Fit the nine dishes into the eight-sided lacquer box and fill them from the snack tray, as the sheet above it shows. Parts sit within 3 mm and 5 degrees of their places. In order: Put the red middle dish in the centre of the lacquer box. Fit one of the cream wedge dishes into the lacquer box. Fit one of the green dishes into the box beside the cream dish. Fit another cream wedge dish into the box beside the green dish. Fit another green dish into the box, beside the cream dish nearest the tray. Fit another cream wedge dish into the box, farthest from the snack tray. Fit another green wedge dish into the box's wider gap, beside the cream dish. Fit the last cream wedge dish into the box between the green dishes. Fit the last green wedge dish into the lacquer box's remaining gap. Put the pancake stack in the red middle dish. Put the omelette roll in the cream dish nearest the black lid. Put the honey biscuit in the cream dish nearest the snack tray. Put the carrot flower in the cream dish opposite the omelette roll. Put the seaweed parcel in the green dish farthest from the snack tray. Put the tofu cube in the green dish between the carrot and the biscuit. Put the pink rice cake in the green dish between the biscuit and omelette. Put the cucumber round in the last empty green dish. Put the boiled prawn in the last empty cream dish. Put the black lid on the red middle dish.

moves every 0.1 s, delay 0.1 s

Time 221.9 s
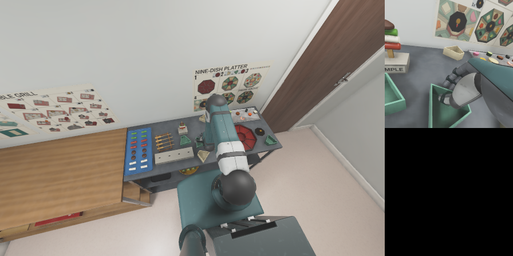C555 R519741384461589523539493592018t515530624i522563625m504563625e530610354

Ri499500500
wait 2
Rt500505500i500496500m500496500
hold
Rt500505500i500496500m500496500
Rt500504500i500496500m500496500
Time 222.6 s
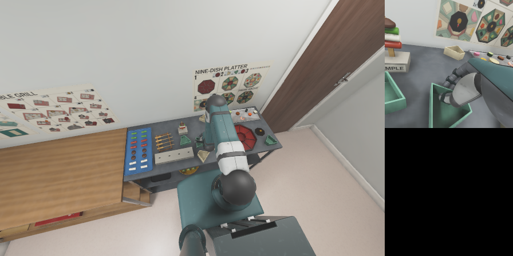C555 R519742384461589523538493592010t515534624i521560625m504560625e530611354

Rt500504500i500496500m500496500
Rt500504500i500496500m500496500
Rt500504500i500496500m500496500
Ri500496500m500498500
Rt500501500i500498500m500499500
